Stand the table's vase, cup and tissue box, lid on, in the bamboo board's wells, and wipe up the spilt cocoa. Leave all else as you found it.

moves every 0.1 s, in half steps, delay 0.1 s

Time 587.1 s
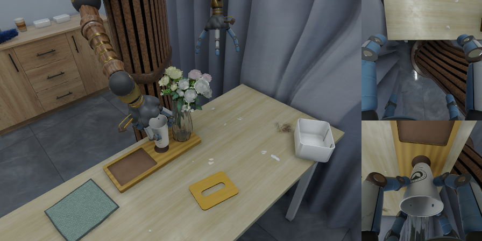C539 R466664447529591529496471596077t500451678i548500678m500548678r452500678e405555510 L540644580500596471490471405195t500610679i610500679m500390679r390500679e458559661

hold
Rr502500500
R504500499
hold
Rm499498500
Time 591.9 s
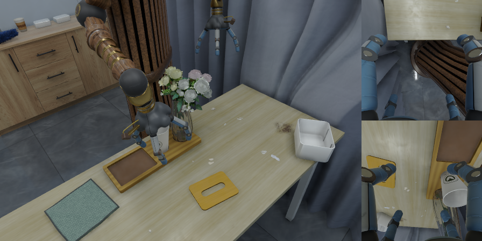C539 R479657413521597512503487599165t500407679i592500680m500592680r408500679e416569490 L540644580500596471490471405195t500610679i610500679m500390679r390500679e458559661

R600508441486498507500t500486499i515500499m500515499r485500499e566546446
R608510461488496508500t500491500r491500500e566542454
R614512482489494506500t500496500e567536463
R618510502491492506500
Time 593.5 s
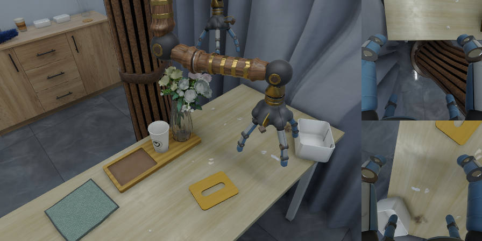C539 R577665422504600500474501597195t500390679i610500678m500610678r390500679e488591477 L541644580500596471490471405195t500610679i610500679m500390679r390500679e458559661

R607500544500484502500
R605500544500484502500
R605498544500486502500
R605498544498486502500
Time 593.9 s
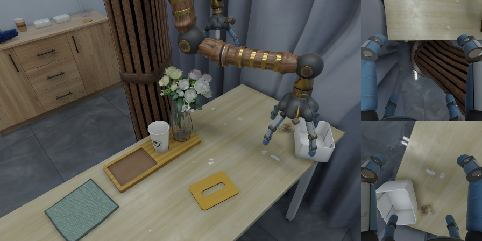C539 R601665432502600501462500593195t500390679i610500678m500610678r390500679e512587482 L541644580500596471490471405195t500610679i610500679m500390679r390500679e458559661

R602498541498486502500
R594498540500488500500
R571498531500490500500
R545498517500494500500
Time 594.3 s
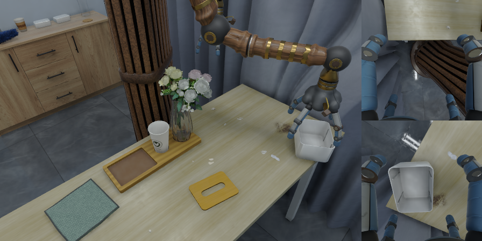C539 R623665441500600501453499588195t500390679i610500678m500610678r390500679e531579484 L541644581500596471490471405195t500610679i610500679m500390679r390500679e458559662

R521498508
hold
hold
R496498499
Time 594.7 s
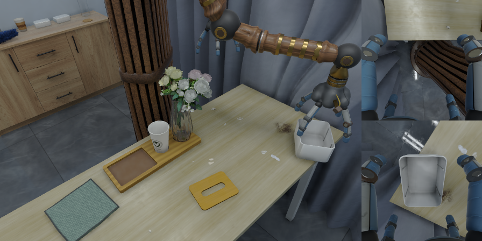C539 R628665443499600501452499588195t500390679i610500678m500610678r390500679e534578484 L541644581500596471490471405195t500610679i610500679m500390679r390500679e458558662

hold
hold
R496500499
hold
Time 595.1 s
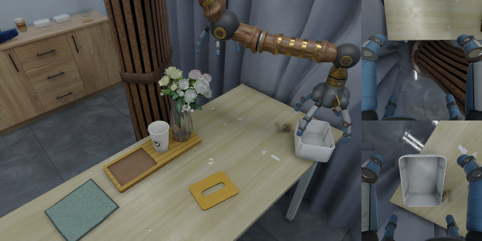C539 R628665443500600501452499588195t500390679i610500678m500610678r390500679e534578484 L541644581500596471490471405195t500610679i610500679m500390679r390500679e458559662

hold
hold
R496518499498498500500
R494538501
R494546499
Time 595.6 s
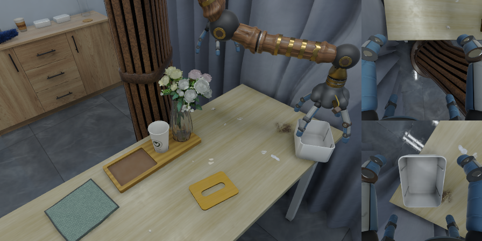C539 R627668443499600500451500587195t500390679i610500678m500610678r390500679e534578484 L541644581500596471490471405195t500610679i610500679m500390679r390500679e458559662

R498546498
R498542500
R498534500
R498518500e507496504
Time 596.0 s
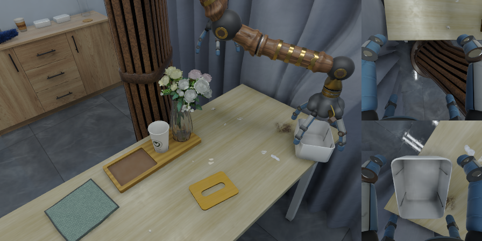C539 R627678443499600500451500587195t500390679i610500678m500610678r390500679e536577482 L541644580500596471490471405195t500610679i610500679m500390679r390500679e458559662

hold
hold
hold
Rt500504500i496500500m500496500r503500500
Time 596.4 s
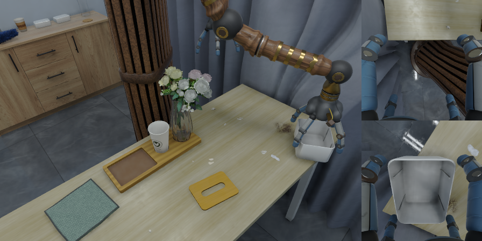C539 R627680443500600500451500587195t500390679i610500678m500610678r390500679e536577483 L541644581500596471490471405195t500610679i610500679m500390679r390500679e458559662

Rt500509500i490500500m500491500r508500500
Rt500512500i487500500m500487500r511500500
Rt500510500i488500500m500488500r511500499
Rt500507500i495500500m500495500r509500499
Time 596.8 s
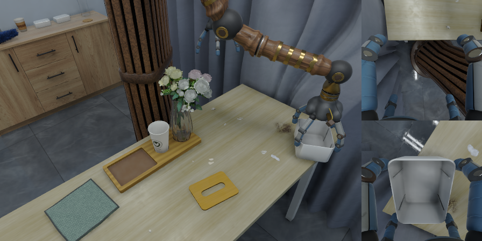C539 R627680443500600500451500587177t500401679i598500678m500598678r401499679e536577483 L541644581500596471490471405195t500610679i610500679m500390679r390500679e458559662

Rt500497501i495500501m500496501r503501501
R498498500t500501502i488500503m500489503r509501503
Rt500506503i482500503m500482503r515501504
Rt500509503m500484503r516501504
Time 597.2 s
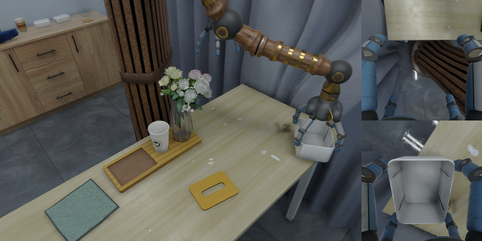C539 R627680443500600500451500587177t500400680i596500679m500597679r401499679e536577483 L541644581500596471490471405195t500610679i610500679m500390679r390500679e458559662

Rt500508502
Ri485498502m497488502r517502503
Ri485497502m496489502
Ri485496502m495489502r518502503
R498496500
R498476498
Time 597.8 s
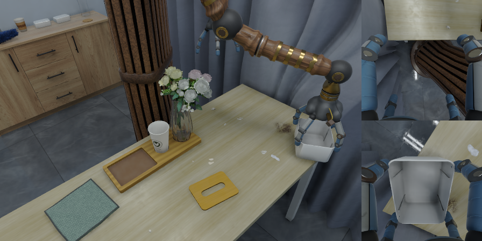C539 R627680443500600500451500587173t500401680i596501679m502594680r401498679e536577483 L541644581500596471490471405195t500610679i610500679m500390679r390500679e458559662

R495452497
R466448489500504500500i485495502m494489501
R429456475502510500500
R401470464502514500500
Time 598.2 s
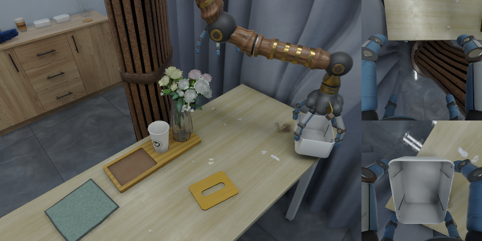C539 R620669440500600500454500589173t500401680i596501679m501594680r401498679e526582484 L541644581500596471490471405195t500610679i610500679m500390679r390500679e458559662

R386482458502516500500i485494502m493489501r518503503
R379488455502518500500
R379490455500518502500
R380490457500518502500i486493502m493490501
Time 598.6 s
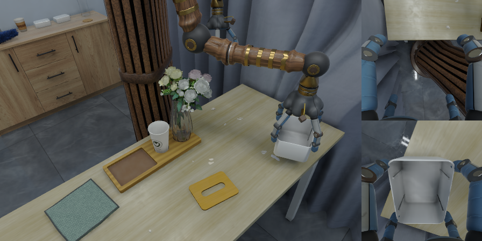C539 R594666431501600499466501594173t500400680i595500679m501594680r401498679e502589480 L541644580500596471490471405195t500610679i610500679m500390679r390500679e458559662

R380490457502516500500
R380490457502516500500
R380490457502516502500
R382488458502516502500i486492502m492491501r518504503e402494478
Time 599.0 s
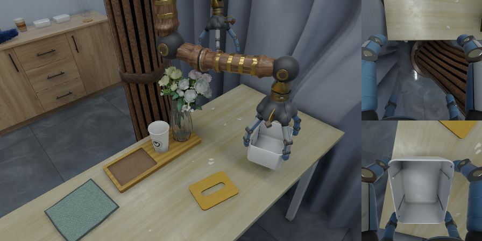C539 R568664422500600500479500598173t500400680i596500679m501594680r401498679e478591476 L541644580500596471490471405195t500610679i610500679m500390679r390500679e458559661

R382490458502516500500
R382490458500514500500
R382490460500512502500
R382490460500512502500m491491501
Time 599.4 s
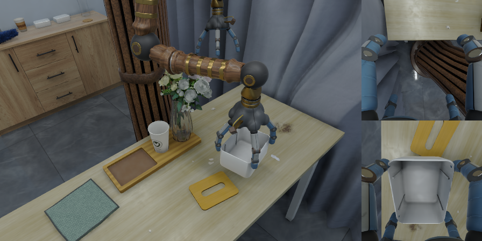C539 R542661413500600500490500599173t500400680i596499679m501594680r401498679e456587473 L541644580500596471490471405195t500610679i610500679m500390679r390500679e458559661

R382492460500512500500
R382492460502510500500
R384492460502510500500
R384494460500510500500
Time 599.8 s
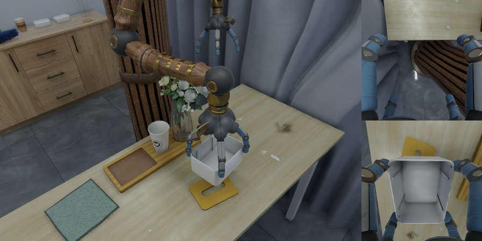C539 R515660404501600500498500600173t500400680i596499679m501594680r401498679e439582474 L540644580500596471490471405195t500610679i610500679m500390679r390500679e458559661

R381494462500510502500
R380496466500508502500e447476520
R381498474500508502500e450474525
R378502487500508502500e445468530
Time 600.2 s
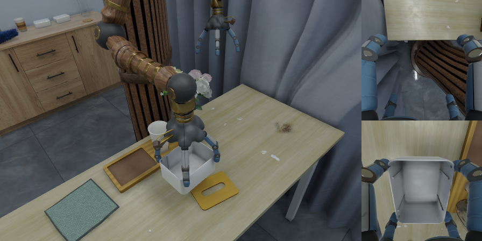C539 R488659396500600500505500600173t500400680i596499679m501594680r401498679e427576479 L540644580500596471490471405195t500610679i610500679m500390679r390500679e458559661

R378506500500508502500e442464535
R380512518500506500500e442462545
R385518536500504500500e444458556
R393522554e448456565
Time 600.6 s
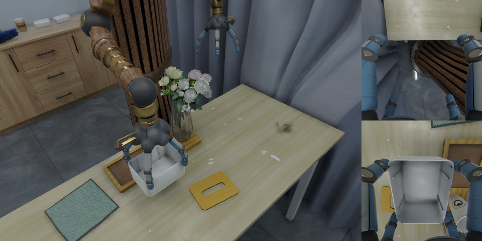C539 R461662400500600500509500600173t500400680i596499679m501594680r401498679e414567489 L540644580500596471490471405195t500610679i610500679m500390679r390500679e458559661

R401526566e454456568
R413528576e461456572
R427528579e470458569
R446522563e481466553
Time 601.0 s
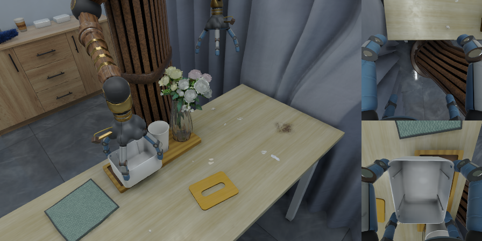C539 R441669416500600500510500600173t500400680i596499679m501594680r401498679e405558504 L540644580500596471490471405195t500610679i610500679m500390679r390500679e458559661

R465514542
R485508522
Ri487493502r519504504
hold
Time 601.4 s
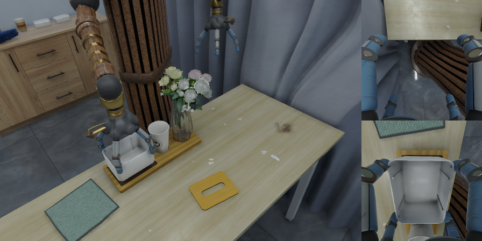C539 R436671422500600500510500600173t500400680i595500679m501594680r400498679e404555509 L540644581500596471490471405195t500610679i610500679m500390679r390500679e458559661

hold
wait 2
R502498498
R504498499
hold
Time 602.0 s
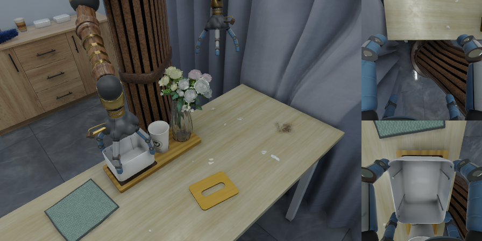C539 R437671422500600500510500600173t500400680i595500679m501594680r400498680e404555509 L540644581500596471490471405195t500610679i610500679m500390679r390500679e458559661

hold
hold
R499512504
R498524508500498500500
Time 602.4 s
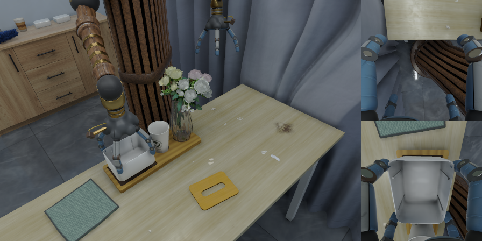C539 R437672422500600500510500600173t500400680i595500679m501594680r400498680e404555509 L540644580500596471490471405195t500610679i610500679m500390679r390500679e458559661

R499524506
R502518502
R502516500
R500514498
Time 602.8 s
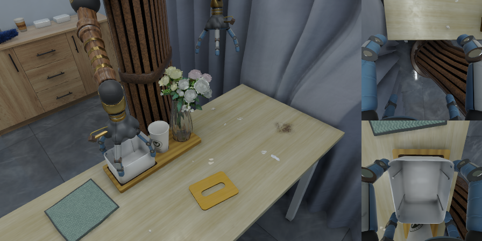C539 R436677423500600500509500600173t500400680i595500679m501594680r400498680e405556508 L540644580500596471490471405195t500610679i610500679m500390679r390500679e458559661

hold
Ri488493502r520503503
R502502500
hold
Rt500506501i494496501m493491501r512504502
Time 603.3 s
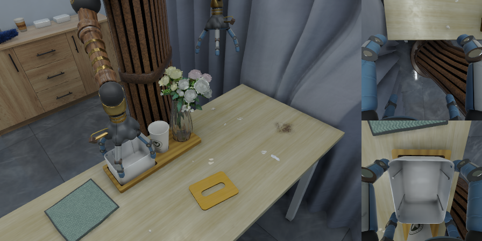C539 R436678423500600500509500600174t500400680i596500679m501594680r400497680e405556508 L540644581500596471490471405195t500610679i610500679m500390679r390500679e458559661

Rt500503502i498496501m496495502r505504501
Rt500500501i513496498m496503501r487503498
Rt500496500i534499489m498507501r476503493
Rt500492498i543503481m500513499r464501484
Rt500491498i529503486m502512498r472500485
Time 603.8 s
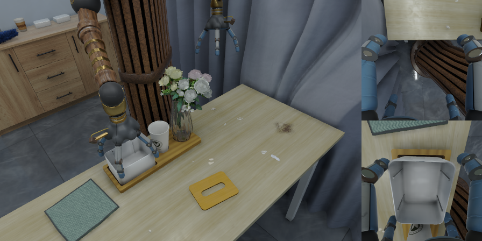C539 R436678423500600500509500600187t500396680i628498670m499602680r375500672e405556507 L540644580500596471490471405195t500610679i610500679m500390679r390500679e458559661

Rt500495499i515502490r484500489
Ri508500494r489500491
Ri504500496
R500496498t500503500m500497500
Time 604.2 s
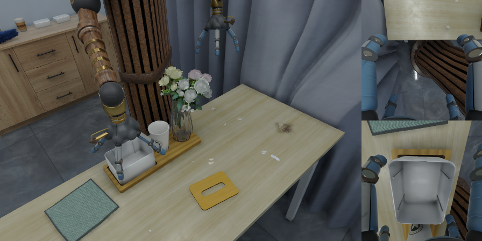C539 R436678423500600500509500600195t500391679i642500661m500609679r356500659e405556507 L540644581500596471490471405195t500610679i610500679m500390679r390500679e458559661

R500474498t500508500m500491500e496494511
R503448496t500512500m500488500e489486512
R514426482506502501500t500510500m500489500e486490489
R528420465514506503500t500507500m500489500e493506452
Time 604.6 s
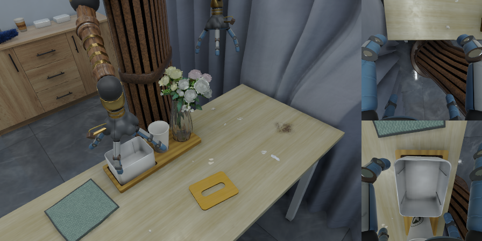C539 R437667421500600502510498600174t500403679i642500662m500596679r354500658e403554508 L540644581500596471490471405195t500610679i610500679m500390679r390500679e458559661

R542444443523510507500t500505500m500489500e512532411
R551474429527510508500t500505500m500489500e533552380
R562490425527514508500t500507500m500489500
R576498428524522511500t500508500m500489500
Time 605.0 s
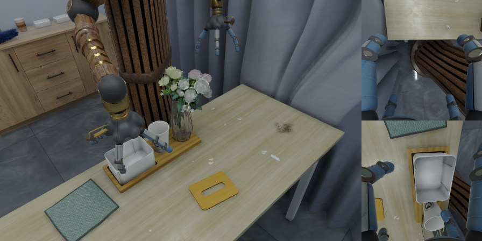C539 R447659408496598520519481596153t500410679i642500662m500583679r354500658e409564485 L540644580500596471490471405195t500610679i610500679m500390679r390500679e458559661

R587508432518528512500t500508500m500488500
R595522444508536512500t500508500m500488500
R601534455498542512500t500508500m500488500e598554459
R603546464488544510500t500508500m500488500e597552487
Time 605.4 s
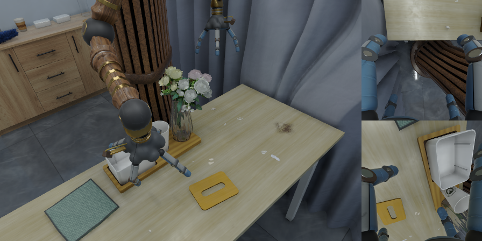C539 R467663395495595529546476585127t500421679i642500662m500568679r354500658e429576467 L540644580500596471490471405195t500610679i610500679m500390679r390500679e458559661

R602554470480546508500t500508500m500488500e589544506
R597560475474546505500t500508500m500488500e582536521
R594564478473546503500t500511500m500488500
R592564480471544502500t500512499m500487498
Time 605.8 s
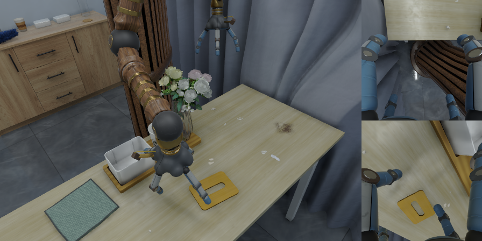C539 R489677389499599516574490566101t500432679i641500662m500554679r354500658e448585470 L540644580500596471490471405195t500610679i610500679m500390679r390500679e458559661

R584558480473540503500t500512499m500487493
R564544485479530502500t500512500m500488490
R543528490486520499500t500512500m500489487
R520514494492510498500t500512497m500495493
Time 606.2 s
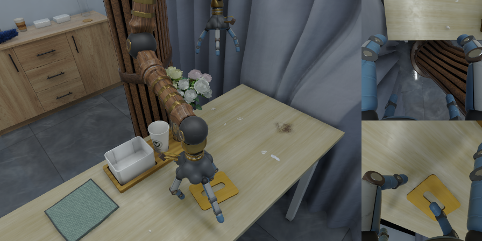C539 R503687385500600502588499547069t500449679i641500662m500537668r354500658e459588473 L541644580500596471490471405195t500610679i610500679m500390679r390500679e458559661

Rt500512491m500496494
Rt500510490m500497498
R498498502498500500500t500511488
Rt500508496i504500497m500495497r501500501
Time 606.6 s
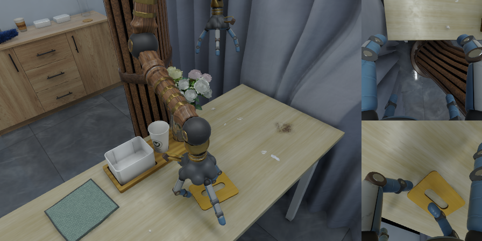C539 R504687385500600500589500546049t500464667i641500662m500533663r354500658e459588474 L540644580500596471490471405195t500610679i610500679m500390679r390500679e458559661

R500500500t500507498i501500499m500486492r506500505
Rt500498501i504500496m500501500r499500500
Rt500499497m500505503
R500510502t500501497i500501500m500499500r499500500
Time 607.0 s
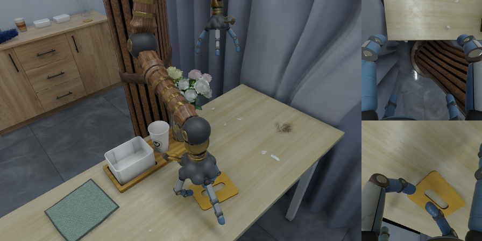C539 R504687385500600500589500546042t500467665i645500658m500529661r355500658e459588474 L540644580500596471490471405195t500610679i610500679m500390679r390500679e458559661

R497528504t500508495i492500506m500488493r507500506
R497538504500500502500t500499499i501500499m500501500r499500500
R500538500t500498501m500507504
R502536500500500500500m500509505
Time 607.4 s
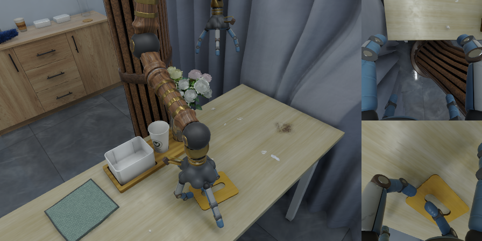C539 R504695385500600500589500546039t500469662i644500659m500527660r356500659e462588473 L540644580500596471490471405195t500610679i610500679m500390679r390500679e458559661

R500532500
R500522502
R500508502
hold
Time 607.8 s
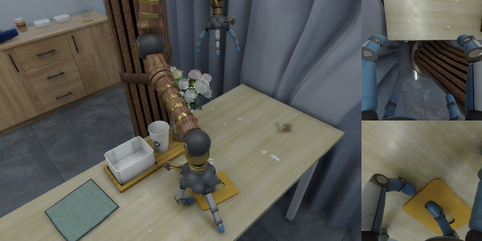C539 R504700385500600500589500546043t500469663i646500657m500531662r354500658e466589473 L541644580500596471490471405195t500610679i610500679m500390679r390500679e458559661

Rt500499500
Rt500501500
Rt500506500m500494500
R500500500t500512500m500489500
Rm500489500
